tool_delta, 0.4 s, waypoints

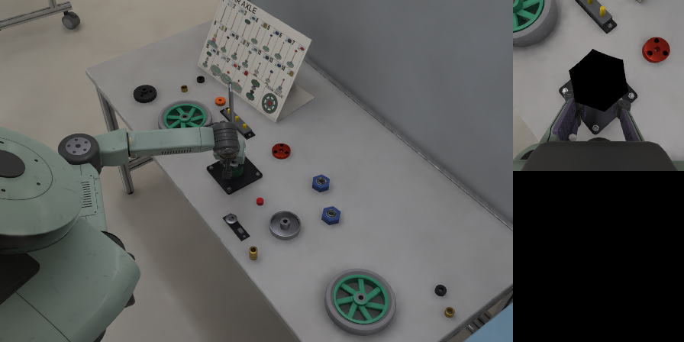R -73 1266 1172, 5 87 50, 99 0 -11, 32. Base. Camera 1334, 0 75 66, 100 0 0

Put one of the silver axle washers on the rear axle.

R500500500500500500512 B500500500
